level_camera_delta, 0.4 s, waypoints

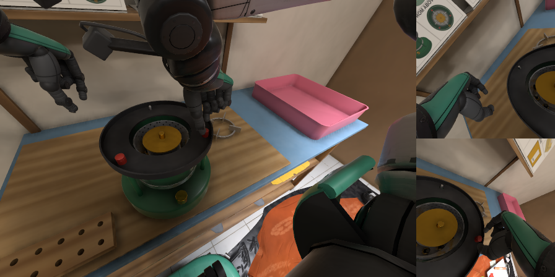R 8 202 253, 15 99 -3, 21 0 98, 16, tips 15 25 124, 15 69 126, 6 43 74, -10 41 66, -21 39 59. L -255 175 268, 0 100 -1, 14 0 -99, 17, tips 15 -25 124, 15 -69 126, 6 -43 74, -10 -40 66, -21 -39 60. Base. Head -29 37. Camera 452, 5 70 71, 100 -7 0

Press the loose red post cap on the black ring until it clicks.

R500517500498480491501t500500500i500500499m500500500r500500500l499500500 L500501500500500500500t500501500i500500500m500500500l500500500 B500501500
